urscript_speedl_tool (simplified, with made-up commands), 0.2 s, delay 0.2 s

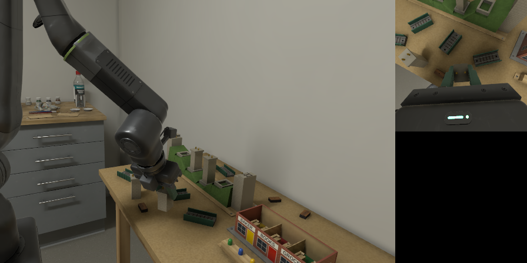R -60 344 648, 24 84 49, 90 0 -44, 31. Base. Camera 419, 2 26 97, 100 -6 0

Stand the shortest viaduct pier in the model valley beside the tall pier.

speedl(in_tool([0.207, -0.088, 0.045, -0.17, 0.00, 0.30]), a=5)
rq_move(206)
set_base([0.000, 0.000, 0.00])
